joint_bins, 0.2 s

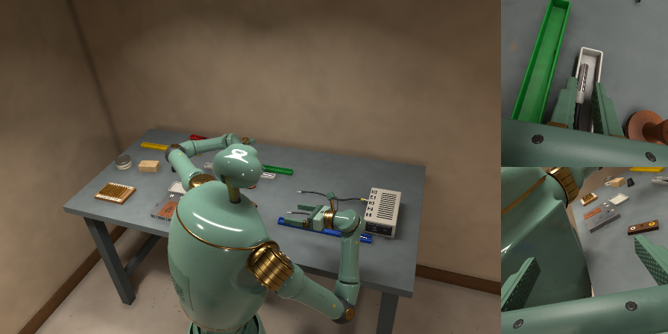R joints 49 21 -17 125 -91 104 -53, 341 -48 201, -51 85 -13, 85 46 -25, 110. L joints 101 93 -96 96 -64 64 -87, 504 447 37, 43 -59 -68, -81 -59 0, 18. Torso joints 184. Base. Camera -281 -935 1196, 38 72 -58, 85 -52 -10

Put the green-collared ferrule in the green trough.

128 128 128 128 128 128 128 255 132 128 136 139 117 130 147 61 128 128 128 128
